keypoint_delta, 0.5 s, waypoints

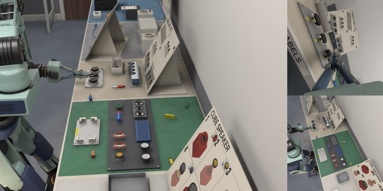R -311 842 1828, 99 14 5, 14 -99 0, 0. Base. Camera 894, -1 47 88, 100 2 0

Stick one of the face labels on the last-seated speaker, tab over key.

R493517500500499500500499500 B500500500
